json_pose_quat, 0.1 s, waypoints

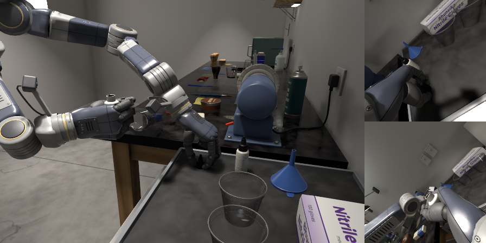R 474 128 179, 23 97 8, 97 -23 7, 0, tips 21 55 116, 20 40 74, 5 36 71, -10 33 67, -19 27 79. L 635 178 14, 0 0 -100, -100 6 0, 15, tips 14 -32 124, 24 -62 125, 7 -63 125, -10 -43 56, -22 -42 51. Camera 754 -383 342, -27 90 -35, 96 29 0
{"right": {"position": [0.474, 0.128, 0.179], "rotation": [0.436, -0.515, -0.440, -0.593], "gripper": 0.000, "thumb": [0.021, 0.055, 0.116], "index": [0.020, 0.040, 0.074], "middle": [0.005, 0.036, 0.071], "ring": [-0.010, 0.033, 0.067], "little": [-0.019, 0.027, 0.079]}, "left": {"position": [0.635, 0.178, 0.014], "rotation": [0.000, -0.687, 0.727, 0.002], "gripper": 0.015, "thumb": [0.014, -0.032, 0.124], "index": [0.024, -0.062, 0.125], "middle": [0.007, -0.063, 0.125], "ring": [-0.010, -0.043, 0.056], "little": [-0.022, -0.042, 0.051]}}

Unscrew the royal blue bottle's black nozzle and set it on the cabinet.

{"right": {"rotation": [0.436, -0.517, -0.438, -0.592], "thumb": [0.021, 0.060, 0.113], "index": [0.020, 0.038, 0.070], "middle": [0.006, 0.036, 0.067], "ring": [-0.011, 0.035, 0.064], "little": [-0.017, 0.027, 0.079]}, "left": {"rotation": [0.000, -0.682, 0.731, 0.001], "gripper": 0.000, "thumb": [0.016, -0.046, 0.120], "index": [0.023, -0.055, 0.123], "middle": [0.006, -0.056, 0.122], "little": [-0.021, -0.041, 0.051]}}
